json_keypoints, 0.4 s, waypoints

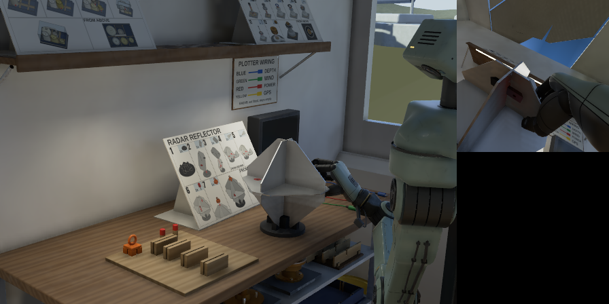R 70 -641 159, 78 -62 -12, 13 -3 99, 21, tips 22 29 149, 29 69 150, 4 68 150, -13 45 71. Base. Camera 745 990 651, -25 -94 -23, -97 25 2
{"arm": {"points": [-23.6, -566.8, 173.6, 67.1, -640.3, 139.0, 72.5, -641.3, 179.5], "thumb": [21.9, 28.6, 149.4], "index": [28.6, 69.0, 150.4], "middle": [4.0, 68.1, 150.3], "ring": [-13.4, 45.3, 70.7]}, "base": [0.0, 0.0, 0.000]}

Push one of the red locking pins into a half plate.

{"arm": {"points": [-22.7, -566.3, 173.2, 67.1, -640.8, 138.1, 72.5, -642.1, 179.8], "thumb": [19.5, 26.6, 148.5], "index": [27.6, 66.8, 149.9], "middle": [5.0, 68.1, 150.3], "ring": [-13.1, 45.4, 71.3]}, "base": [0.4, 0.0, -0.001]}
